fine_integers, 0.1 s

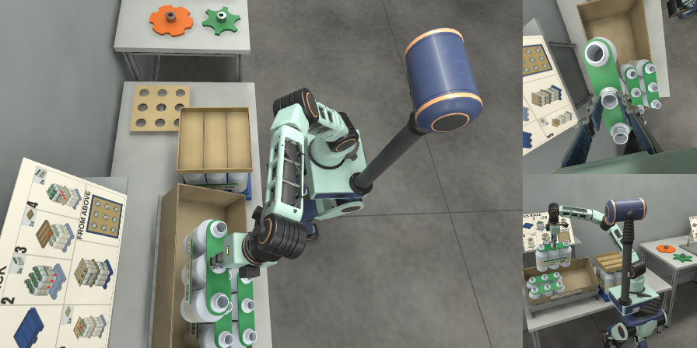R 430 437 1153, 38 1 -92, -92 0 -38, 32. Base. Camera 411 549 1941, -10 -40 -91, -99 6 9
42966,43669,115297,-20025,19981,-3879,3153,0,0,0

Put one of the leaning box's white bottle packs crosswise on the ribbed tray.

45073,38872,116297,-20340,20437,-3472,0,-4,-2,1
